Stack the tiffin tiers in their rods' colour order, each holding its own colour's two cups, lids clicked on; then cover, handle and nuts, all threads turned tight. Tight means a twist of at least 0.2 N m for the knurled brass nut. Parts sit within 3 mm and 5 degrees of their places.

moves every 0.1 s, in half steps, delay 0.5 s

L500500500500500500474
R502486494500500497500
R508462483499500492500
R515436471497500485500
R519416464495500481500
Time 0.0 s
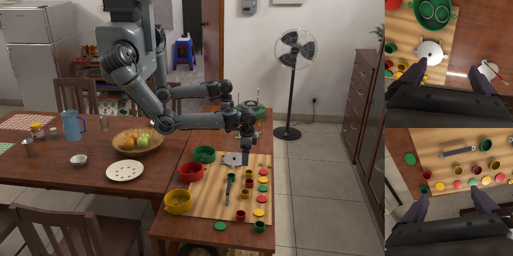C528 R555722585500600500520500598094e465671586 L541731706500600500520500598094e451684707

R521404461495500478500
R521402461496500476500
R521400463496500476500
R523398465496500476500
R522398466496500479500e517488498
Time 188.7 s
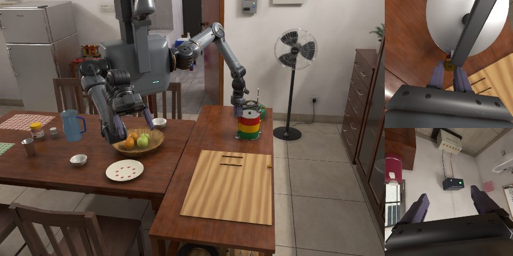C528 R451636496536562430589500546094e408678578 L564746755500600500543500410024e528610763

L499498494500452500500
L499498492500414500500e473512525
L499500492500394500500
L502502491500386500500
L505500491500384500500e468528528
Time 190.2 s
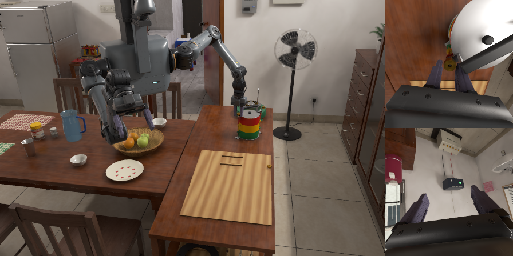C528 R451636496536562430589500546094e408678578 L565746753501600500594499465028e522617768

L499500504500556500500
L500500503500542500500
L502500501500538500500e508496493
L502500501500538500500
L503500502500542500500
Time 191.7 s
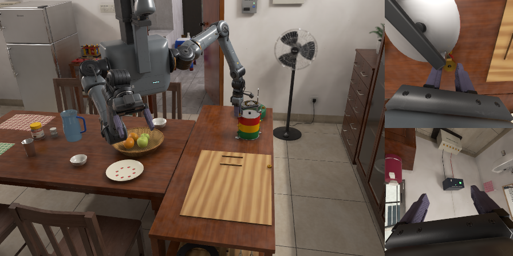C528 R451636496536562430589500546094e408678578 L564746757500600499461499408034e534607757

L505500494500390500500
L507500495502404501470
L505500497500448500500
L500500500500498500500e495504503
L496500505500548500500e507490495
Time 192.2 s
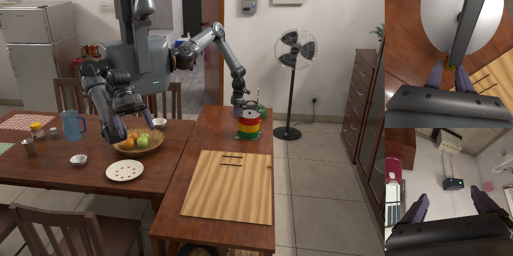C528 R451636496536562430589500546094e408678578 L564746755500600500553500415030e526612764

L495500506500584500500
L495500509500606500500
L497500510501616498500e529472477
L499500512501618498500e526474477
L501500511500618500500e532478472
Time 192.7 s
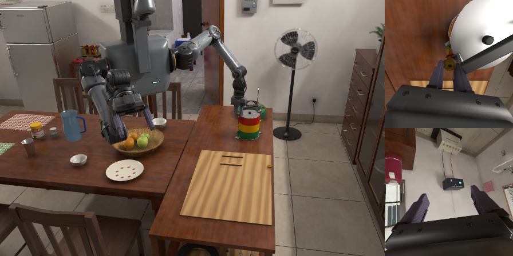C528 R451636496536562430589500546094e408678578 L565746753500600500592500462023e522616767

L504500508500614500500e532482472
L505500507500598500510
L506500502498554499507
L504500498498504499500
L499500494500454500500
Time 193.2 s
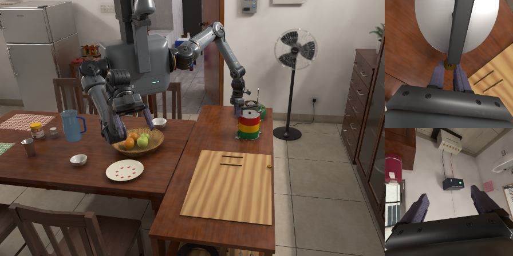C528 R451636496535562430589500546094e408678578 L564746755500600500523500403023e528609762

L497500495502420501500e475510521
L499500494500428500500
L501500496500448500500
L500500497500460500500
L501500496500462500500
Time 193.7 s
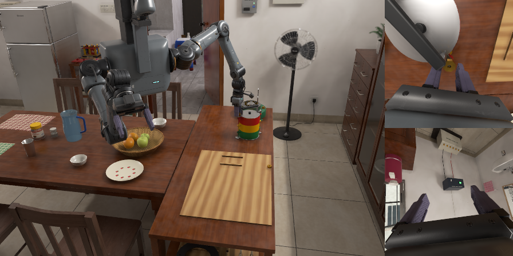C528 R451636496536562430589500546094e408678578 L564746757500600499461499408033e534607757

L500500497500462500500
L501500496500456500500
L502500494500428500500e478520518
L505500494500406500500
L504500495500422500500
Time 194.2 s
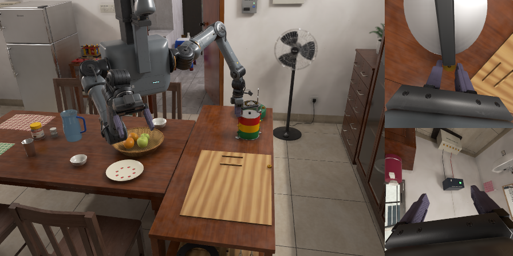C528 R451636496536562430589500546094e408678578 L564746755500600499517499401030e529609761

L504500498500450500500
L504500498500464500500
L503500500502466501500e491514508
L503500500500468500500
L501500498500470500500
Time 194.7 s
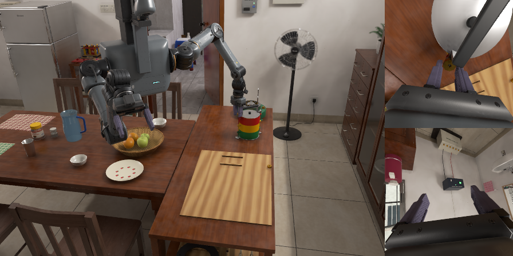C528 R451636496536562430589500546094e408678577 L565746754500600499569499428030e525613765

L500500500500482500500
L501500498500494500500
hold
hold
L500500500500508500470
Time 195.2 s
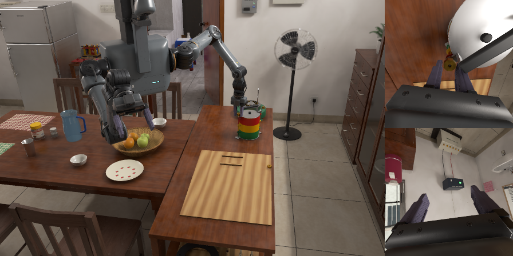C528 R451636496536562430589500546094e408678578 L565746754501600500592499460030e522616768

L499500502500520500500
L496500502500550500500
L495500503500584500500e520478485
L493500505500606500500
L495500506500614500500
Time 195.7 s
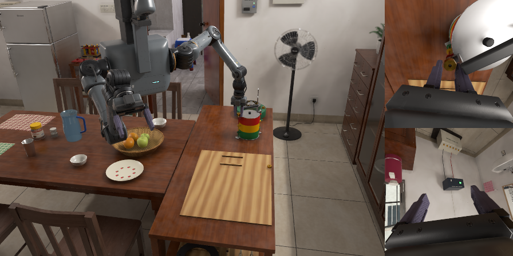C528 R451636496536562430589500546094e408678578 L566746753501600500595499467030e521617768

L498500509500616500500e530476475
L498500509500616500500e527480475
L501500508500610500500e528482474
L502500507500596500510
L503500502500552500507
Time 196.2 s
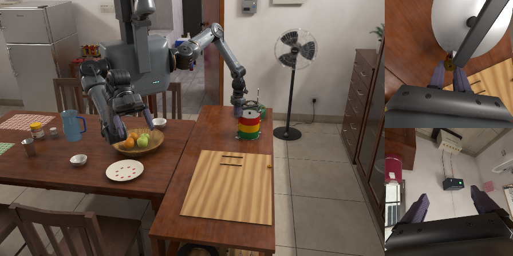C528 R451636496535562430589500546094e408678578 L564746755500600500552500415023e526612765

L501500498500502500500
L501500493500452500500
L498500493500416500500e472514526
L498500493500394500500
L501500493502386501500
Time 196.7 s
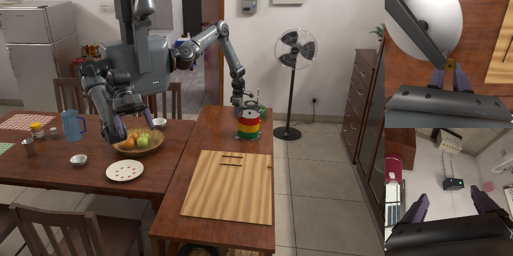C528 R451636496535562430589500546094e408678577 L564746757500600500459500409023e533607757

L505500491502384501500e469524526
L506500492500384500500e465528528
L504500495500390500500e473528522
L505500497500404500470
L505500497500448500500
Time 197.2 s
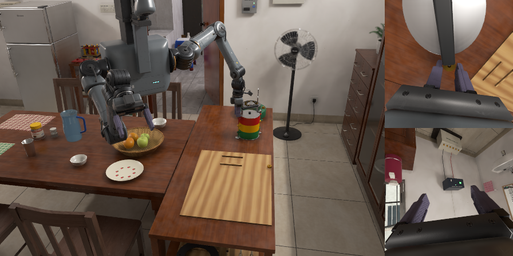C528 R451636496536562430589500546094e408678578 L564746755500600499523499403030e529609761

L501500498500494500500
L499500502500520500500
L499500502500530500500
L499500502500534500500e507492495
L499500502500534500500
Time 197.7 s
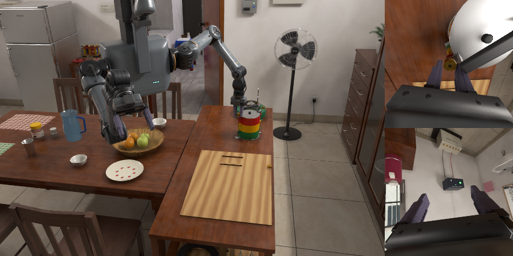C528 R451636496536562430589500546094e408678578 L565746754501600500593499464030e522616767

L499500502500534500500
L498500503500540500500
L496500505500568500500e514486488
L497500508500598500500
L498500509500614500500
